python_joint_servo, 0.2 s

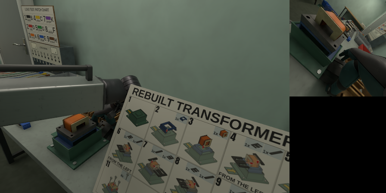R joints 23 86 302 34 -101 -119, 753 -199 22, 7 0 -100, -11 99 -1, 93, tips 16 -4 122, 23 112 115, 4 103 123, -9 31 78, -18 32 70. Torso joints 633. Base. Camera 416 -563 402, 79 45 -42, 53 -84 8
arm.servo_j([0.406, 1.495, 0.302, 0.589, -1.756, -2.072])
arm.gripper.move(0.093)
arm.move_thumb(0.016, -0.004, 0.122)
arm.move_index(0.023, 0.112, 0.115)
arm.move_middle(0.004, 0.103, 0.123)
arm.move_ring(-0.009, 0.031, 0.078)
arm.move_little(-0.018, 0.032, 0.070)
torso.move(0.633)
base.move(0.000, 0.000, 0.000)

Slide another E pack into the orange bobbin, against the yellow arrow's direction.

arm.servo_j([0.406, 1.495, 0.302, 0.589, -1.756, -2.071])
arm.gripper.move(0.083)
arm.move_thumb(0.017, 0.001, 0.122)
arm.move_index(0.024, 0.120, 0.110)
arm.move_middle(0.004, 0.096, 0.123)
arm.move_little(-0.018, 0.032, 0.071)
